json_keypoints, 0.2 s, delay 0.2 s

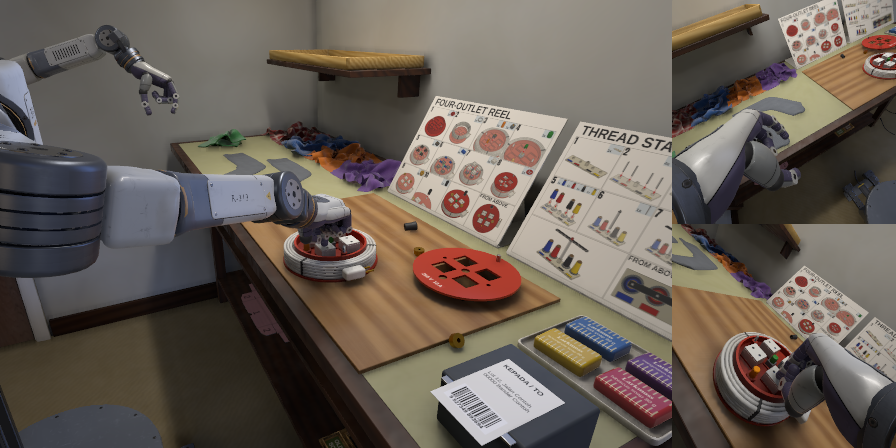R 544 -314 866, 29 22 -93, 86 36 35, 0, tips 21 44 80, 17 48 125, 6 44 74, -10 40 66, -22 38 59. L 419 360 1030, -10 -36 -93, -97 23 1, 27, tips 15 -14 124, 21 -77 125, 6 -34 76, -9 -32 67, -20 -34 61. Base. Camera 162 -966 1225, 49 78 -39, 85 -53 0
{"right": {"points": [509.6, -340.2, 978.2, 535.8, -317.3, 862.9, 553.1, -310.2, 870.0], "thumb": [20.8, 43.9, 80.4], "index": [17.1, 48.3, 124.5], "middle": [5.8, 43.7, 74.4], "ring": [-10.3, 40.2, 66.2], "little": [-22.2, 38.4, 59.4]}, "left": {"points": [431.2, 403.8, 1141.4, 396.5, 365.8, 1030.5, 442.2, 355.1, 1029.8], "thumb": [15.1, -13.6, 124.4], "index": [21.4, -77.0, 124.8], "middle": [5.6, -34.2, 76.3], "ring": [-9.4, -32.5, 66.7], "little": [-20.1, -34.1, 61.1]}, "base": [0.0, 0.0, 0.000]}

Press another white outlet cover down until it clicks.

{"right": {"points": [512.1, -339.7, 986.5, 535.4, -317.6, 870.4, 552.8, -310.4, 877.0], "thumb": [20.8, 44.0, 80.4], "index": [17.1, 50.5, 125.5], "middle": [5.8, 43.7, 74.3], "ring": [-10.4, 39.5, 66.8], "little": [-21.6, 38.1, 60.2]}, "left": {"points": [434.3, 402.8, 1141.1, 399.3, 365.0, 1030.2, 445.0, 354.2, 1029.4], "thumb": [15.3, -13.6, 124.4], "index": [21.4, -76.8, 124.8], "middle": [5.6, -33.9, 76.5], "ring": [-8.9, -32.3, 67.2], "little": [-18.8, -33.8, 61.7]}}
